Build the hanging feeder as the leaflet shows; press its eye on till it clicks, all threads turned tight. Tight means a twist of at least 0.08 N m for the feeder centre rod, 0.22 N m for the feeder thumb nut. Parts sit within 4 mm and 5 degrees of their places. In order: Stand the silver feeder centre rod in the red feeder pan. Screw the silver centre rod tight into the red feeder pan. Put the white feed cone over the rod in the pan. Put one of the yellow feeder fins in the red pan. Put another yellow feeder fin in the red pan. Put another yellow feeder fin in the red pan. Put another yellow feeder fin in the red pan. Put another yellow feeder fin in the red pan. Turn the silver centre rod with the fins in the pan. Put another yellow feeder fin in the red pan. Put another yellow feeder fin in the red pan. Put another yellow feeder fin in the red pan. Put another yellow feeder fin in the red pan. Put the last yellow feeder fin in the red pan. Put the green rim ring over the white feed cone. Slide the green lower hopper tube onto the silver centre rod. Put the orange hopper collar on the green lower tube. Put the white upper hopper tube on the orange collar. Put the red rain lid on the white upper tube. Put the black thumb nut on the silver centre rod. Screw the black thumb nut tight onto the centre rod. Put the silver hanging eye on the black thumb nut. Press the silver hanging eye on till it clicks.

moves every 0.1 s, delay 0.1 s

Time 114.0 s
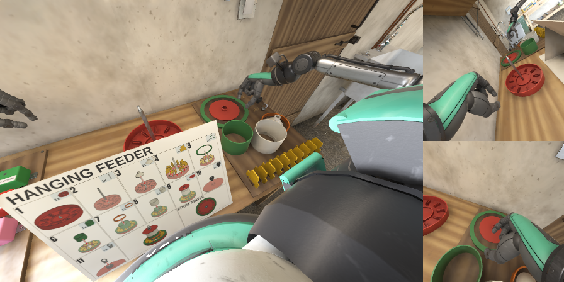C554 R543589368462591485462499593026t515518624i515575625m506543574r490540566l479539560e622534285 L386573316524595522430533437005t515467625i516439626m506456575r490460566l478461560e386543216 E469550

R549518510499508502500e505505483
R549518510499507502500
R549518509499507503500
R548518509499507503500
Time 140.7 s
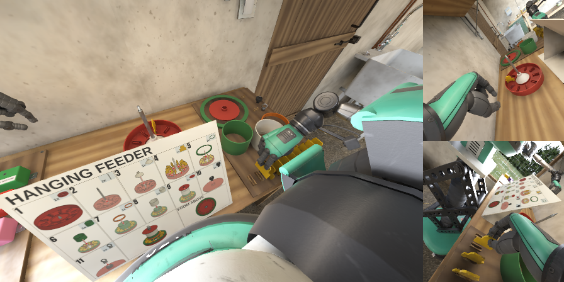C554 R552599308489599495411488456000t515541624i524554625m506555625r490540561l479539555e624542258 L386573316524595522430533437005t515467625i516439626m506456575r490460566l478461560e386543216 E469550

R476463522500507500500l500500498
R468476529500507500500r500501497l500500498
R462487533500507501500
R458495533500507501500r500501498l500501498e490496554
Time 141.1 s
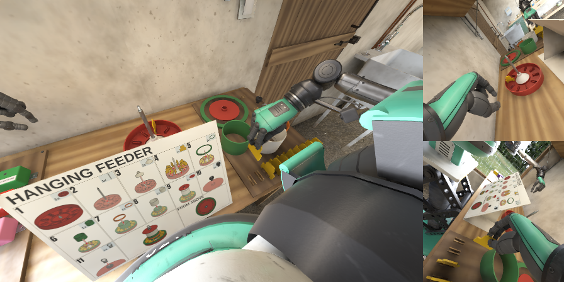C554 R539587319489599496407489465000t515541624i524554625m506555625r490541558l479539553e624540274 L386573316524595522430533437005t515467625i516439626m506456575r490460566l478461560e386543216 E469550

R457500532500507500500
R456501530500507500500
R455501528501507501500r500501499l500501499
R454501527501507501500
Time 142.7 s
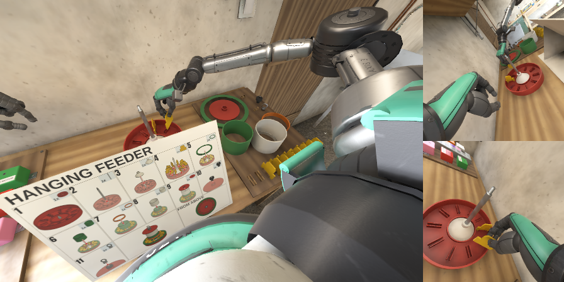C554 R460600359490599502404490528000t515541624i524554625m506555625r490542556l478542551e566528334 L386573315524595522430533437005t515467625i516439626m506456575r490460566l478461560e386543216 E469550

R485515505501507500500
R494508503
hold
hold
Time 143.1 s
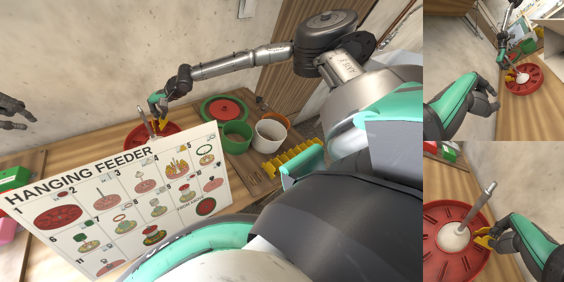C554 R456604360490599504406490534000t515541624i524554625m506555625r490542556l478542551e561529335 L386573315524595522430533437005t515467625i516439626m506456575r490460566l478461560e386543216 E469550

R500500500
hold
hold
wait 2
R501504500500503499500
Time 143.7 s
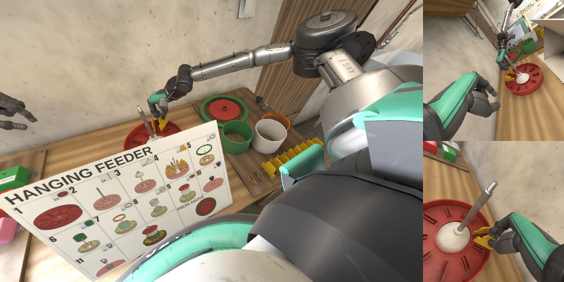C554 R456604360490599504406489533000t515541624i524554625m506555625r490542556l478542551e561529335 L386573315524595522430533437005t515467625i516439626m506456575r490460566l478461560e386543216 E469550

R501509501499505498500e493500501
R500513502499504499500e492502501
R500515503
R500516500
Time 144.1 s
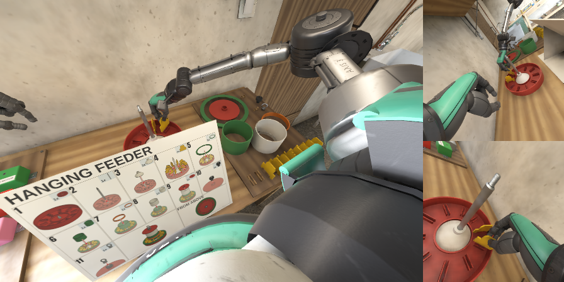C554 R456609361492600503408491539000t515541624i524554625m506555625r490542556l478542551e558531335 L386573316524595522430533437005t515467625i516439626m506456575r490460566l478461560e386543216 E469550

R501514499
R500507499
hold
hold
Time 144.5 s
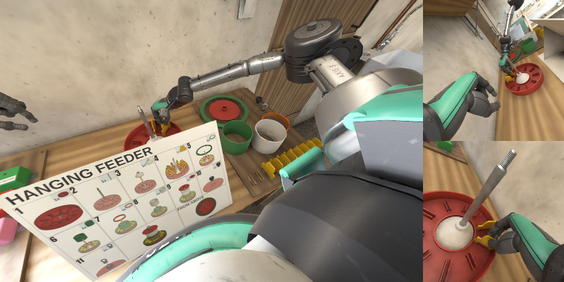C554 R456614361492600504408491539000t515541624i524554625m506555625r490542556l478542551e558533335 L386574316524595522430533437005t515467625i516439626m506456575r490460566l478461560e386543216 E469550

hold
Rt501511496i498495498m500495497
R500499500t499500500i500499500m500499500
R500498500t500499500i500501500m500501500
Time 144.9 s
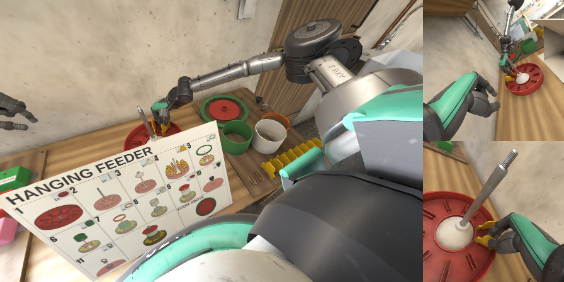C554 R456613361492600504408491539000t515541624i524555625m506555625r490542556l478542551e558533335 L386574316524595522430533437005t515467625i516439626m506456575r490460566l478461560e386543216 E469550

Rt500499500i500502500m500502500
R500498500t500499500i500502500m500502500
R500496500t500498500i500503500m500503500
R501486500t500493500i500506500m500506500r500500503l501498502
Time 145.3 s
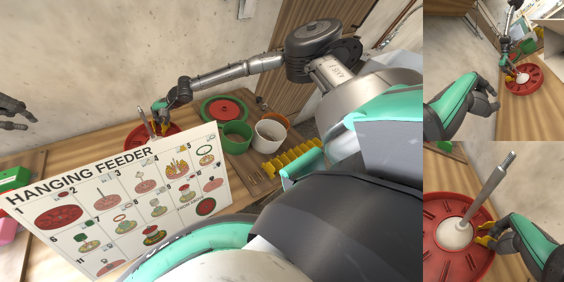C554 R456613361492600504408491539004t514538625i524557626m506558625r490542556l478542551e558533335 L386574316524595522430533437005t515467625i516439626m506456575r490460566l478461560e386543216 E469550

R503476500500499500500m500504500r500499504l500499503
R515470499501497500500t501495500r501497504l501498505
R530469498500496500500r500499505l500499504
R542474498500495500500r500500504e543490489
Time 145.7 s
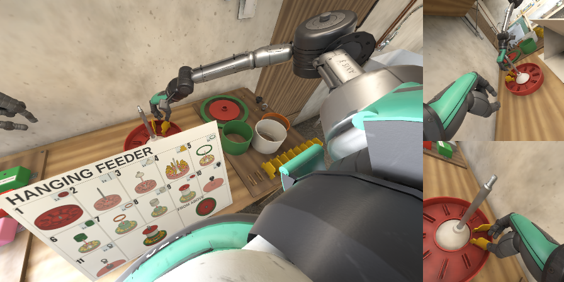C554 R461602361492600504407491536015t515532625i524562625m506562625r490540560l478540555e567528334 L386574316524594522430533437005t515467625i516439626m506456575r490460566l478461560e386543216 E469550

R549482497500493500500r500500504l500500502e547494485
R552489494500493500500r500500502
R552492492499493500500r500500502l501500502
R552495489499492499500
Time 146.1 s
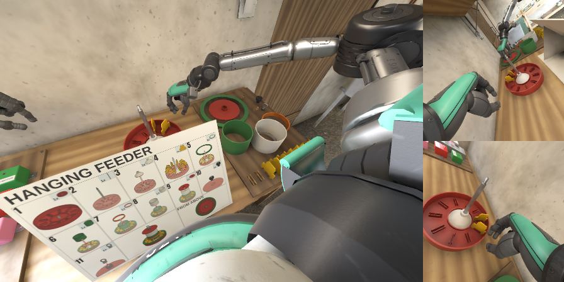C554 R481595359491599503404490527016t515531625i524562625m506562625r490540565l478540558e589527325 L386573315524595522430533437005t515467625i516439626m506456575r490460566l478461560e386543216 E469550

R552498486500491499500
R551501481500491500500
R549503477499491500500
R546505474499490499500
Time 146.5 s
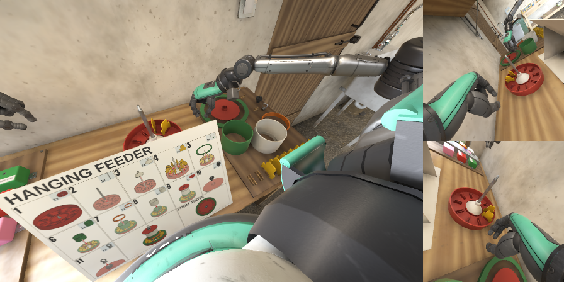C554 R503594352490599502402489514016t515531625i524562625m506562625r490541566l479540559e607534310 L386573315524594522430533437005t515467625i516439626m506456575r490460566l478461560e386543216 E469550

R545506472499489499500
R544505470499489499500
R544505469499489500500
R544504468499489500500e517515452
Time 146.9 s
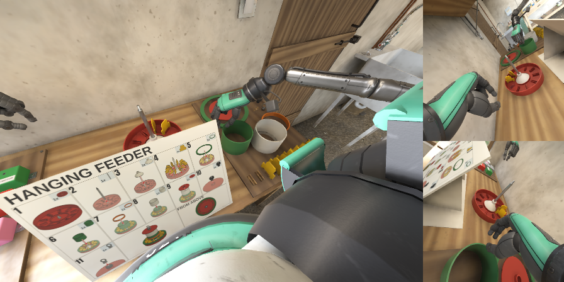C554 R522596339489599501401489498016t515531625i524562625m506562625r490541566l479540559e619539291 L386573315524594522430533437005t515467625i516439626m506456575r490460566l478461560e386543216 E469550

R543504468499489499500e514515451
R543504468499489499500e509511453
R544505468499488499500e507507452
R543506468499487499500e503503457
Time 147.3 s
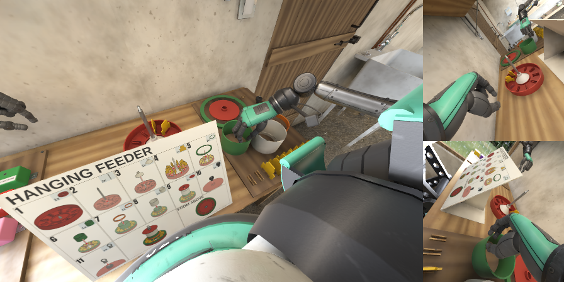C554 R541598326489599499402489482016t515531625i524562625m506562625r490541566l479540559e624545269 L386573316524595522430533437005t515467625i516439626m506456575r490460566l478461560e386543216 E469550

R541508469499486499500e500502463
R537511473499485500500
R530515478499486500500
R519515487498488499500
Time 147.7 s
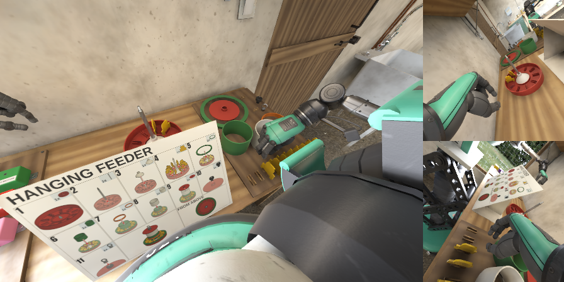C554 R557602313488599497408488462016t515531625i524562625m506562625r490541566l479540559e624545256 L386574316524595522430533437005t515467625i516439626m506456575r490460566l478461560e386543216 E469550

R510513494499491499500
R504508498499495499500
hold
hold
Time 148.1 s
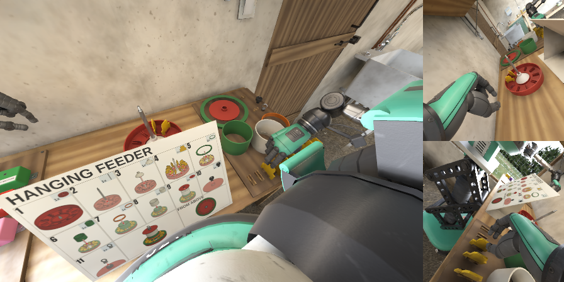C554 R561607311489599494413488452016t515531625i524562625m506562625r490541566l479540559e624544257 L386574316524595522430533437005t515467625i516439626m506456575r490460566l478461560e386543216 E469550

hold
hold
hold
hold
R500506500
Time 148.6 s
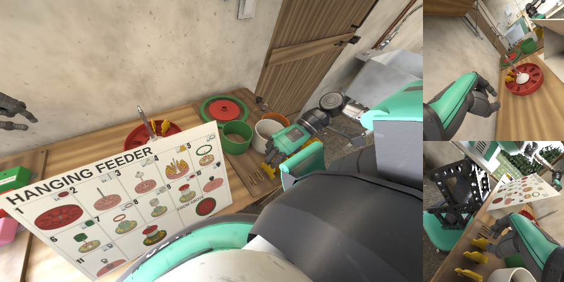C554 R561607311490599494413488453016t515531625i524562625m506562625r490541566l479540559e624544257 L386574316524595522430533437005t515467625i516439626m506456575r490460566l478461560e386543216 E469550

R500512499
R500513499500500501500e499505501
R500511500
R500507500
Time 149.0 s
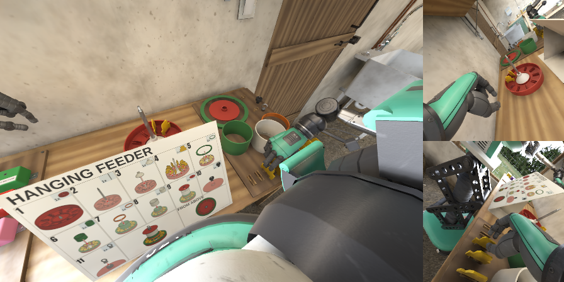C554 R561612310489599494413487453016t515531625i524562625m506562625r490541566l479540559e624546258 L386574316524595522430533437005t515467625i516439626m506456575r490460566l478461560e386543216 E469550

hold
hold
hold
R500500500t500506500i499494500m500495500
R500501500
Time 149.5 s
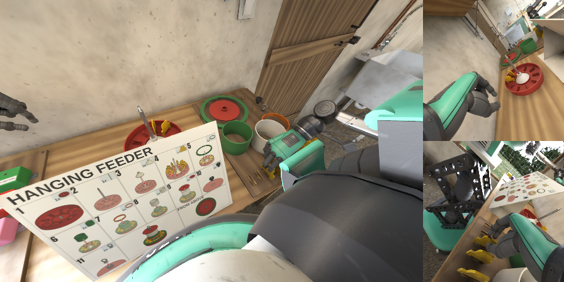C554 R561613310489599494413487453014t515532625i524561626m506561626r490541566l479540559e624546259 L386574316524595522430533437005t515467625i516439626m506456575r490460566l478461560e386543216 E469550

Rt500506500i500494500m500494500
R500501500t500506500i500494500m500494500
R500501500t500506500i500494500m500494500
R500501500t500504498i499498499m500498499
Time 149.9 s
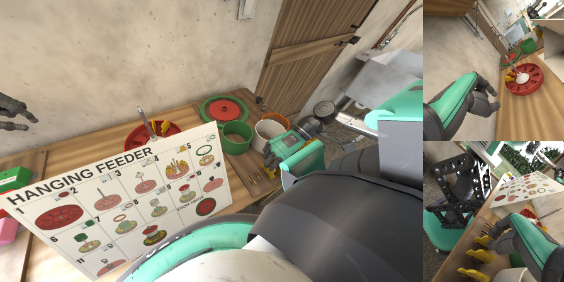C554 R561614311489599494413487453001t515538626i524554626m506554626r490541566l479540559e624546259 L386574316524595522430533437005t515467625i516439626m506456575r490460566l478461560e386543216 E469550

R500502500t501512495i499495497m499496497r500500498l500500499
R500500500t502520491i498492496m499492495r500500497l500500497
R500489500t502521491i498490496m499491495
R499475501500499500500m500490495r500500497l501501498
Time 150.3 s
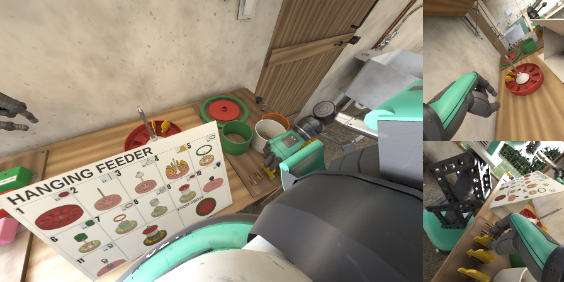C554 R561612310489599494413487453000t515541624i524554625m506554625r490540563l478540557e624546258 L386574316524595522430533437005t515467625i516439626m506456575r490460566l478461560e386543216 E469550

R496462504501498500500i497489496r500500497l501501498
R492454508500496500500m499490495l501501498e501499509
R483455516500493500500r500500497l500500498e500501530
R474462525500489500500e498497552
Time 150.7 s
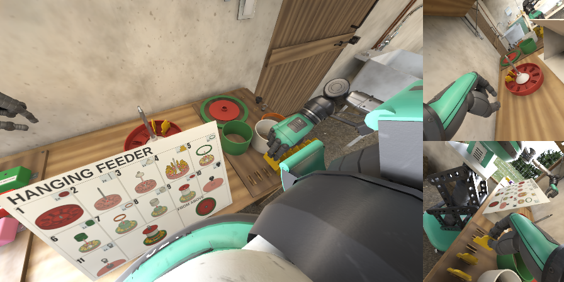C554 R557594314489599495416488447000t515540624i523554626m506554625r490541560l479541554e624545264 L386574316524595522430533437005t515467625i516439626m506456575r490460566l478461560e386543216 E469550

R466476531499487500500r500501497l500500498e494491565
R459489533499486500500e485486573
R454498530500486500500
R452501526501488500500r500501498l500501499
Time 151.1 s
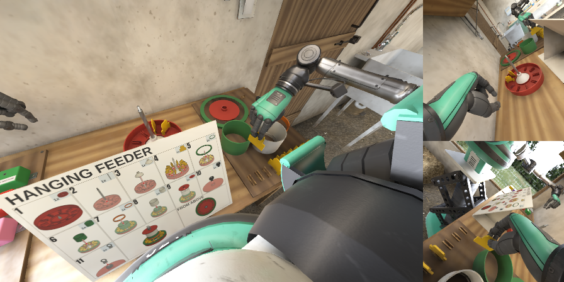C554 R541587327492599492429488431000t515540624i523554626m506554625r490541557l479541552e618539293 L386573315524595522430532437005t515467625i516439626m506456575r490460566l478461560e386543215 E469550

R450501521501490501500
R448501516501490501500
R447502512501489501500
R446503510500488501500
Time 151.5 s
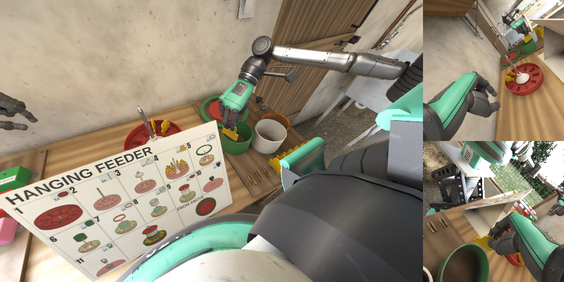C554 R518587335493599491441489420000t515540624i523554626m506554625r490542556l478542551e601531316 L386573316524595522430533437005t515467625i516439626m506456575r490460566l478461560e386543216 E469550

R446504508500486501500e445486540
R446506507501484500500
R446508507501483500500
R447511506500481501500
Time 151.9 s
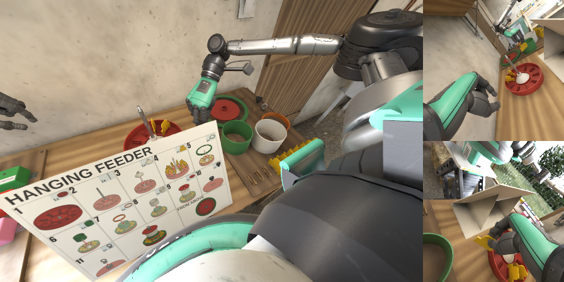C554 R495589338496599489461489408000t515540624i523554626m506554625r490542556l478542551e575527332 L386573316524595522430533437005t515467625i516439626m506456575r490460566l478461560e386543216 E469550

R448514506501480501500
R451518506501480501500e429510507
R459522504501483500500e436512500
R470523503501487500500e449514496
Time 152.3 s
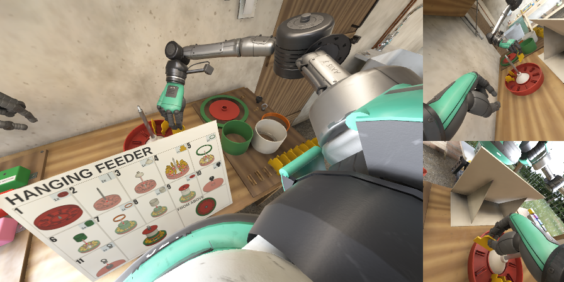C554 R474597341499599489489489401000t515540624i523554626m506554625r490542556l478542551e544532335 L386574316524595522430533437005t515467625i516439626m506456575r490460566l478461560e386543216 E469550

R483520502501491500500
R494515501
R499508500500498501500
hold
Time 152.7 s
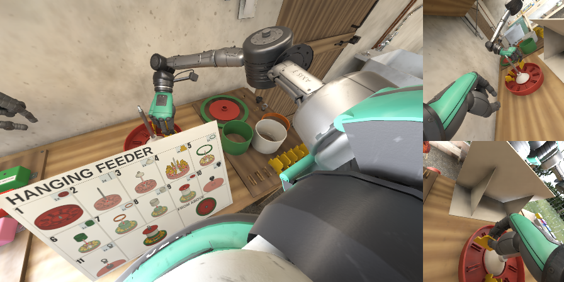C554 R469604341500599489498489401000t515540624i523554626m506554625r490542556l478542551e535537333 L386573316524595522430533437005t515467625i516439626m506456575r490460566l478461560e386543216 E469550

R501500500501500500500
hold
hold
hold
hold
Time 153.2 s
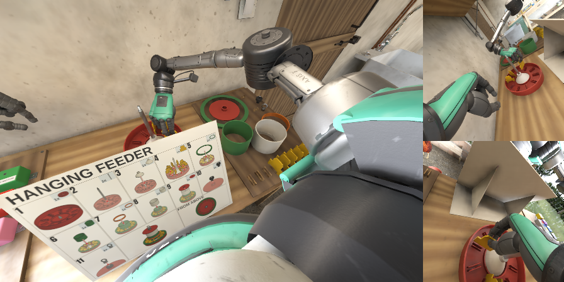C554 R469604341500599490498490401000t515540624i523554626m506554625r490542556l478542551e535536334 L386573316524595522430533437005t515467625i516439626m506456575r490460566l478461560e386543216 E469550

R500499500
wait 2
Rt501519492i498489495r499501500
R500501500
R501507499499500499500
R502513499499499498500
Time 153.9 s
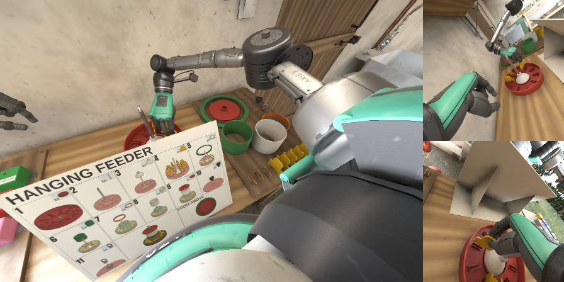C554 R469604341500599490498490401000t514540624i523554625m506554625r490543556l478542551e535537333 L386573316524595522430533437005t515467625i516439626m506456575r490460566l478461560e386543216 E469550

R502515499
R501513500
R500512500
R499511499
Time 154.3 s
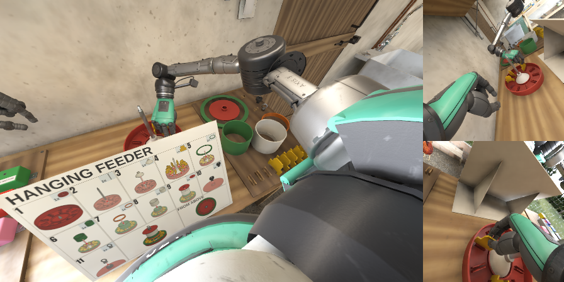C554 R470610341502599489498489401000t514540624i523554625m506554625r490543556l478542551e533541333 L386573316524595522430533437005t515467625i516439626m506456575r490460566l478461560e386543216 E469550

R499507499
hold
R500500500
hold
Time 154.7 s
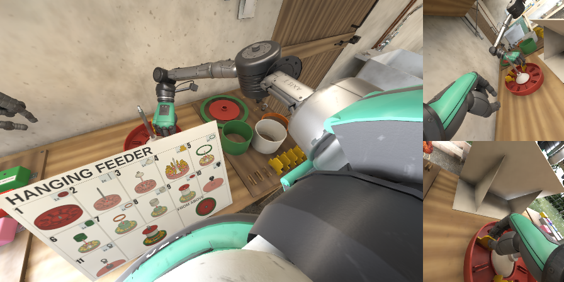C554 R470613341502599489498489401000t514540624i523554625m506554625r490543556l478542551e532542332 L386573316524595522430533437005t515467625i516439626m506456575r490460566l478461560e386543216 E469550

Rt501515495i499492497m500493497
R500499500t500505499i500497499m500497499
Rt500499500i500501500m500501500
R500498500i499501500m500501500
Rt500499500i499502500m500502500
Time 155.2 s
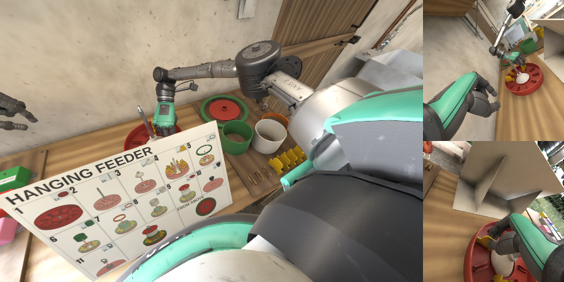C554 R470613341502599489498489401002t515538625i523555626m506555625r490543556l478542551e532542332 L386573316524595522430533437005t515467625i516439626m506456575r490460566l478461560e386543216 E469550

R500498500t500498500i500502500m500502500
R500496500t500494500i500506500m500506500r500499501l500499501
R501486500500501500500r500498504l500498504e504489502
R506478499500502500500i501504500l500499503
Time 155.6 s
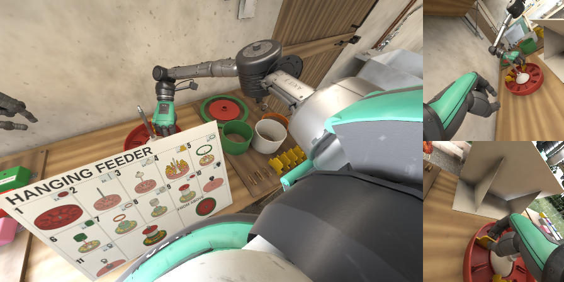C554 R470610341501599489498489401012t514534625i523560625m506560625r490541558l478541553e533540333 L386573316524595522430533437005t515467625i516439626m506456575r490460566l478461560e386543216 E469550

R522479496500503500500m500502500r500499507l501498503
R540484491500504500500t501499500l501498503
R550488488r500500504l501499503e560486503
R553491488499502500500r500500502e557488498
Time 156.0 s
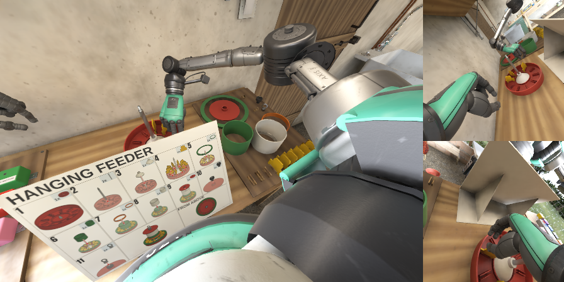C554 R484603338501599490493490401015t515532624i524562625m506562625r490540564l478538557e553533336 L386574316524595522430533437005t515467625i516439626m506456575r490460566l478461560e386543216 E469550

R553492488499503500500r500500502l501500502e557491493
R552492489499504500500e557494488
R552491490499507500500l500500501e556496483
R553490491499511499500l500501501
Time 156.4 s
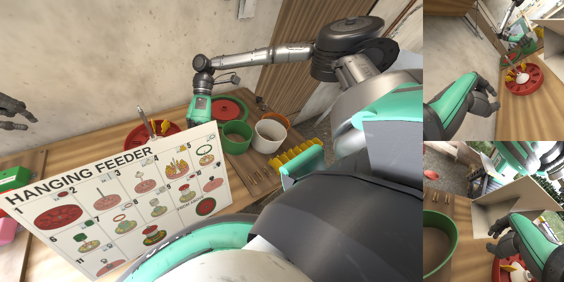C554 R507599333499599489487489402015t515532624i524562625m506562625r490540566l479538559e578530331 L386574316524594522430533437005t515467625i516439626m506456575r490460566l478461560e386543216 E469550

R554490491500518499500
R554491491500523500500
R554495488500524500500
R553501485499524500500
